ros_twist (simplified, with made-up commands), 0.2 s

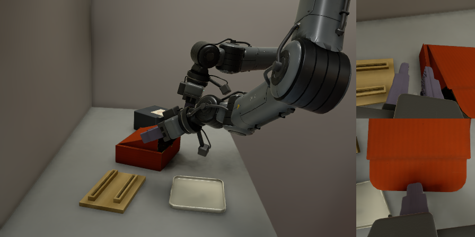R 357 6 132, 18 11 -98, 16 -98 -8, 0. L 417 142 124, 85 -17 -50, -18 -98 3, 22. Base. Camera 71 1015 475, 28 -91 -30, -95 -31 6

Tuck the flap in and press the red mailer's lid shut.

right_twist: {linear: {x: -0.012, y: 0.002, z: -0.043}, angular: {x: -0.07, y: 0.04, z: -0.12}}
right_gripper: {position: 0.000}
left_twist: {linear: {x: 0.126, y: 0.021, z: 0.061}, angular: {x: -0.05, y: 0.44, z: -0.56}}
left_gripper: {position: 0.062}
cmd_vel: {linear: {x: 0.000, y: 0.000}, angular: {z: 0.00}}
